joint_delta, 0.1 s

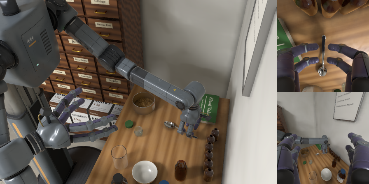R joints 0 22 36 117 -74 88 -144, 510 -285 511, 50 86 -7, 87 -50 5, 151, tips 22 -87 176, 22 87 176, -22 87 176, -22 -87 176. L joints 48 -4 -31 42 20 -88 99, 766 97 31, 0 0 -100, -25 -97 0, 23, tips 22 22 156, 22 -21 156, -22 -21 156, -22 21 156. Torso joints 855. Camera 848 -766 1094, -27 68 -68, 95 31 -6

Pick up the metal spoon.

L499495495477498526500501t500499500i500499500m500499500r500500500
